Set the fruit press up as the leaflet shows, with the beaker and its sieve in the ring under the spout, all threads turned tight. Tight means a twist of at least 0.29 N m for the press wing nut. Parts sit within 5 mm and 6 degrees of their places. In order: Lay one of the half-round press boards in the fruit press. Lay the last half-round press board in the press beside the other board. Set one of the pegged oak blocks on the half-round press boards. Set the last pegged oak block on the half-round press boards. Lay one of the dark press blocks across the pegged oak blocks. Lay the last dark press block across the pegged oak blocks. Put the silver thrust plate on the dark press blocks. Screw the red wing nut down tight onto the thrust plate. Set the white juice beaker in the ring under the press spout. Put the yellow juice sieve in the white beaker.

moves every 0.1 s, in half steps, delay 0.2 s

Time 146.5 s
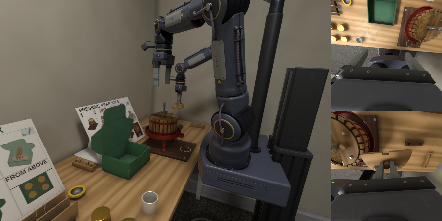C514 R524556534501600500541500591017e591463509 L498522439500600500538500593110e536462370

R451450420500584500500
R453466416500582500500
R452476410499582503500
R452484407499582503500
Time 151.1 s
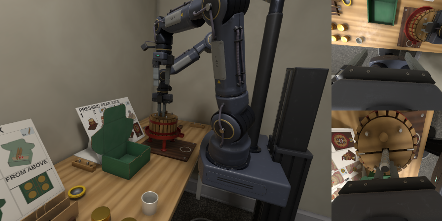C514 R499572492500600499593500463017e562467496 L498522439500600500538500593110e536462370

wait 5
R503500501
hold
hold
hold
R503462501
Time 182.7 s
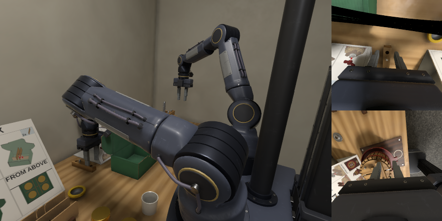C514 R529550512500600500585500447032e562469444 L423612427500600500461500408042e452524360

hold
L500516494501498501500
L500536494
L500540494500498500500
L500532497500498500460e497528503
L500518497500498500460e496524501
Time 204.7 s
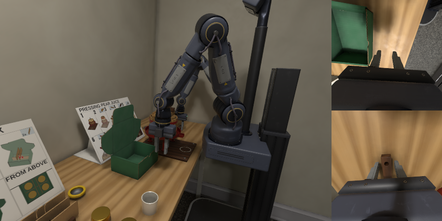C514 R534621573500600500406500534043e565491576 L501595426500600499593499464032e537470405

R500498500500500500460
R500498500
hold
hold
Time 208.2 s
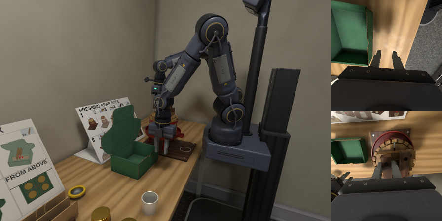C514 R494561496500600500537500593025e562473523 L501595426500600500593500464032e537470405

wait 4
R502498503
hold
hold
hold
R504500502
R504504507500502500500
R504506509
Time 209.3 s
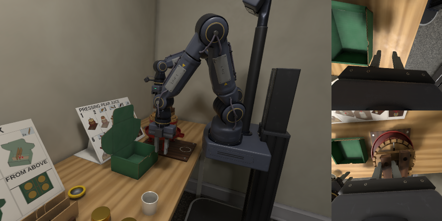C514 R494561496500600500537500593025e562473523 L501595426500600500593499464032e537470405

R503508508500502500500
R503508505
R504510502
R503510501
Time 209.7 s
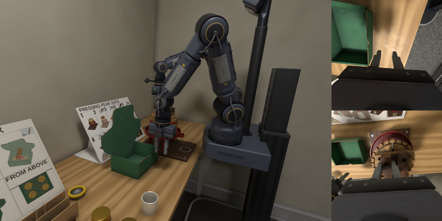C514 R494562498500600500538500592025e561473524 L501595426500600500593499464032e537470405

R503510501
R504510502
R502510503
R501508502
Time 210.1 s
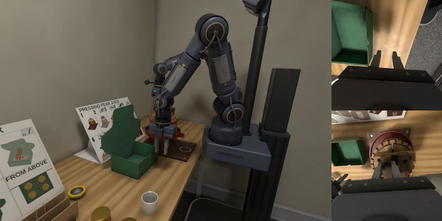C514 R494565498500600500538500592025e561474524 L501595426500600500593500464032e537470405

R503498501
hold
hold
hold
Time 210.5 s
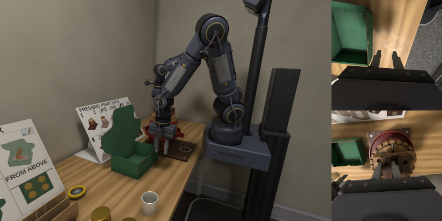C514 R494566498500600500538500592025e560474524 L501595426500600500593499464032e537470405

hold
hold
R501498502500500500510
R501498502500500500507
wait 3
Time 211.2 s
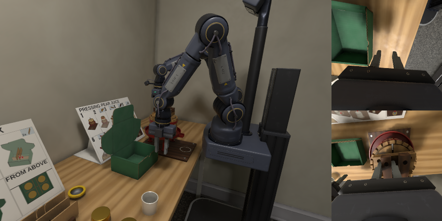C514 R494566498501600500538500592035e560474524 L501595426500600500593500464032e537470405

hold
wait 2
R502470499498498501500
R499444503499496503500
R491446523501490502500
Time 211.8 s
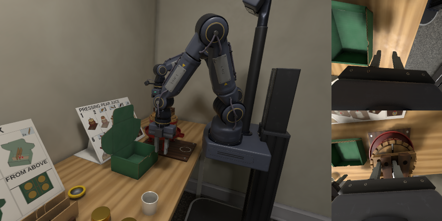C514 R494565498501600500538500592032e561474524 L501595426500600500593499464032e537470405

R480464546500484500500
R468488580500486500500
R463512605500488500500
R464538614500490500500
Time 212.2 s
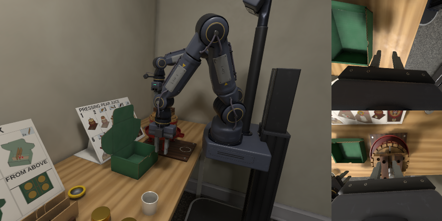C514 R490555505499600500530501595032e562473529 L501595426500600500593500464032e537470405

R467558607500492500518
R471574602500492500500
R476586592501492502500
R478592588501492502500
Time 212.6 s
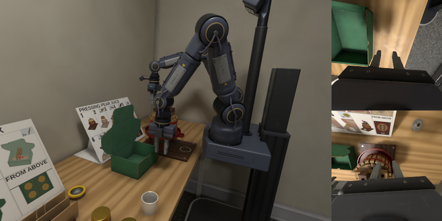C514 R482565529500600499523500597032e554480540 L501595426500600500593500464032e537470405

R478594588501492502500
R476592589501494502500
R475586587499496503500
R476580589498496501500
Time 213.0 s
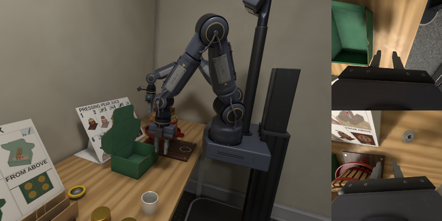C514 R477586549500600500517500599032e546493549 L501595426500600500593500464032e538470405

R479574585500496500500
R482568571501496502500
R485562555
R492548531501498502500
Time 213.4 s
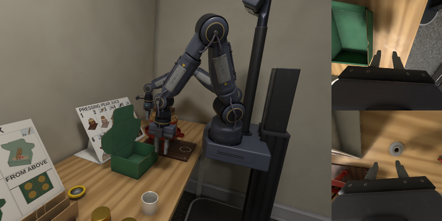C514 R472604568500600499514501599050e539509558 L501595426500600500593500464032e538470405

R497536514
R499518506
hold
hold
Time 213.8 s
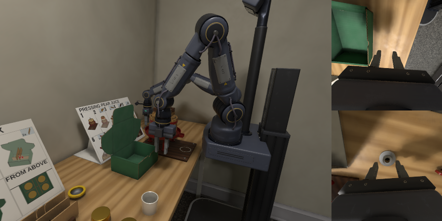C514 R470614574500600499512501599050e537517560 L501595426500600500593500464032e538470405

hold
hold
hold
R502498499
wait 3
R502510499
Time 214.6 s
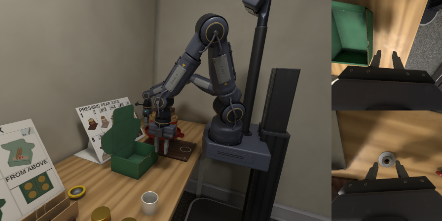C514 R470614575499600500512500599050e537517560 L501595426500600500593499464032e538470405

R502522499
R503526501
R501520502502500499460
R503512501502500499460
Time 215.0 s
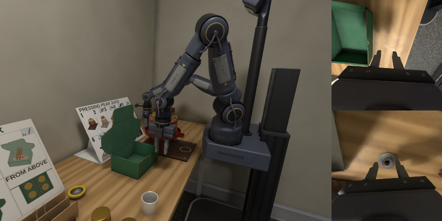C514 R470618574499600500512500599050e536520560 L501595426500600500593499464032e538470405

R502504499500500500460
hold
R503498501500500500460
R503498501500500500469
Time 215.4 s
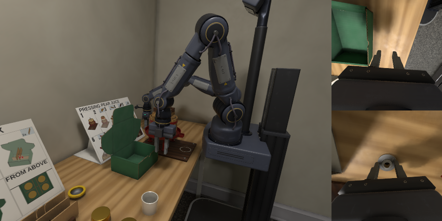C514 R470620574500600500512500599032e536521560 L501595426500600500593500464032e538470405

hold
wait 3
R505468492
R508434483
R516406466500498500500
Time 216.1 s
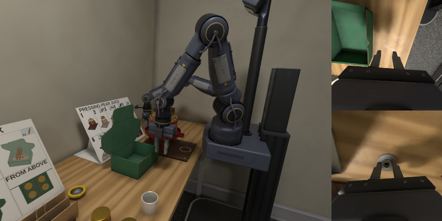C514 R470618574500600500512500599031e536519559 L501595426500600499593499464032e538470405

R528400447500496500500
R534394431500494500500
R538398423499494498500
R541402416499494498500
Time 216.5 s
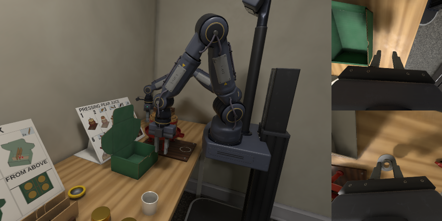C514 R475597563500600501510500600031e543500554 L501595426500600499593499464032e538470405

R544404413500492500500
R544406413498492501500
R542406414497490499500
R539402416499488498500
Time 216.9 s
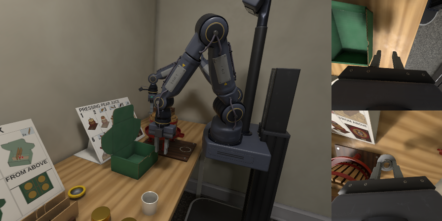C514 R483576544499600500504500600031e554482547 L501595426500600500593499464032e538470405

R538400419500488500500
R540402422500488500500
R538408423499486498500
R538428419499488498500
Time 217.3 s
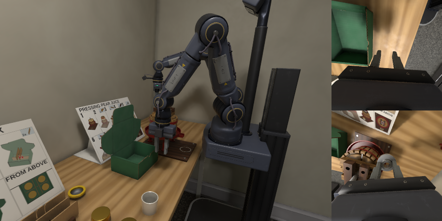C514 R491555526499600500495500600031e565472540 L501595426500600500593499464032e537470405

R541448412500492500500
R540476417500494500500
R532496432
R523512454500498500500
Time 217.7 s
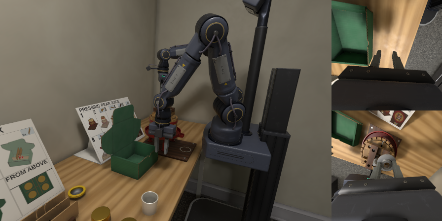C514 R499543507500600500488500599031e571468535 L501595426500600500593499464032e537470405

R513520475500498500500
R506514491
hold
hold
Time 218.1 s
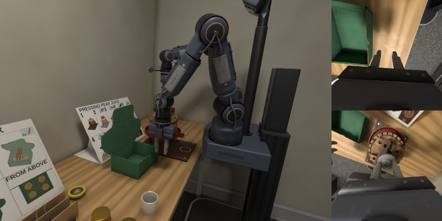C514 R502547500500600500486500599031e571468532 L501595426500600500593499464032e537470405

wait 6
R504500502
hold
hold
hold
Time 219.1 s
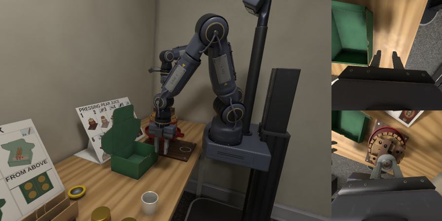C514 R502547500500600500486500599031e571468532 L501595426500600500593500464032e537470405

R504500502
R502504503
R502508503
R504510502
R503510501
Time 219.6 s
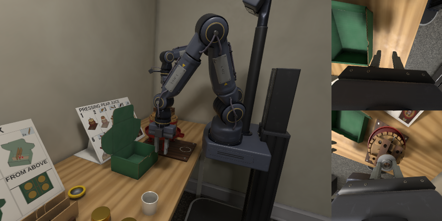C514 R502548501500600500487500599031e571468532 L501595426500600500593500464032e537470405

R503508501
R503508501
R503508501
R503510501
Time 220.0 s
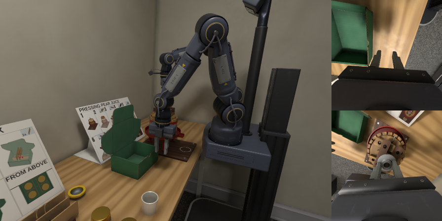C514 R502551501500600500486500599031e570468532 L501595426500600500593499464032e537470405

R504508502
R504508502
R503508501
R503508501
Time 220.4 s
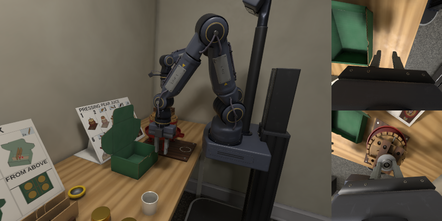C514 R502553501500600500486500599031e569468532 L501595426500600500593499464032e537470405

R503508501
R503508501
R503510501
R501510502
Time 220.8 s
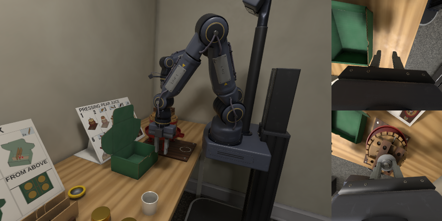C514 R502555501500600500486500599031e569469532 L501595426500600500593500464032e537470405

R501508502
R504508502
R504508502
R503498501
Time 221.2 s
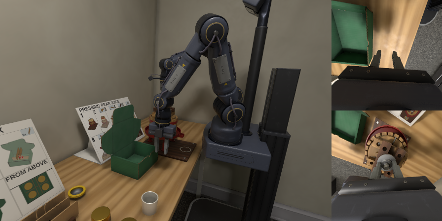C514 R502558501500600500486500599031e568469532 L501595426500600500593499464032e537470405

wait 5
R503498501500500500512
hold
hold
hold
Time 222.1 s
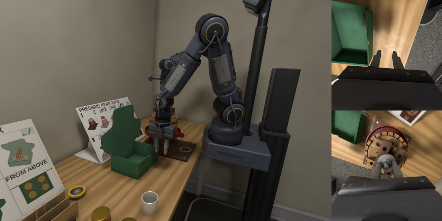C514 R502558501500600500487500599031e568469532 L501595426500600500593500464032e537470405

hold
hold
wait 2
R503468505
R503440512498498501500
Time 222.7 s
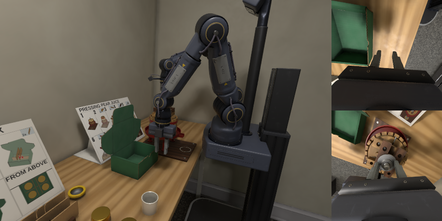C514 R502558501500600500487500599043e568469532 L501595426500600500593500464032e537470405

R504436528498496501500
R501452549500494500500
R496486579500488500500
R494518601500484500500
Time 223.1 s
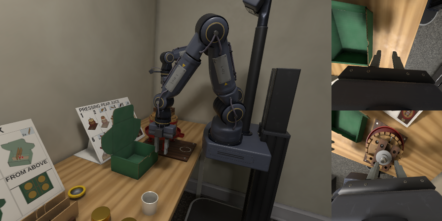C514 R502546507500600500484500599043e573467536 L501595426500600500593500464032e537470405

R494540613500480500500
R492552617500478500500
R491556615500476500500
R490560614502474499500
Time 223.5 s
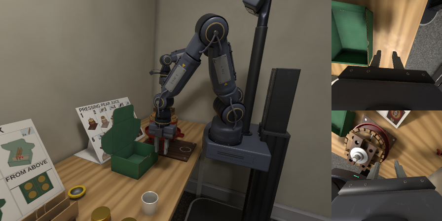C514 R500554531500600499469501595043e573469546 L501595426500600500593500464032e537470405

R490562611501472502500
R493566614501472502509
R495566610500472500500
R495570610500474500500
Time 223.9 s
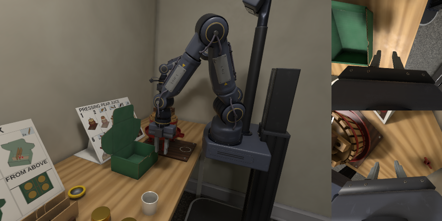C514 R498568556500600499450501587043e569475557 L501595426500600500593500464032e537470405

R495566608501478502500
R496564612501482502500
R495558610501486502500
R495560615501488502500
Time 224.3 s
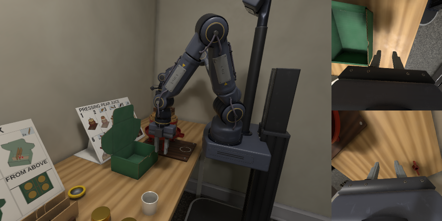C514 R497583580500600499436501577043e564485568 L501595426500600500593500464032e538470405

R495558615501490502500
R495554608500494500500
R495552603502496499500
R495552596503496501500
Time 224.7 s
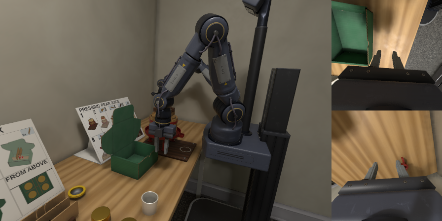C514 R496596605501600499430501572052e560500580 L501595426500600500593500464032e538470405

R496548583501496502500
R497544569
R497538547
R498528523
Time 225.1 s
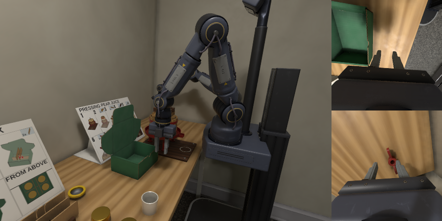C514 R495607625501600499428501570052e556518587 L501595426500600499593500464032e538470405

R500514507
hold
R500498500
hold
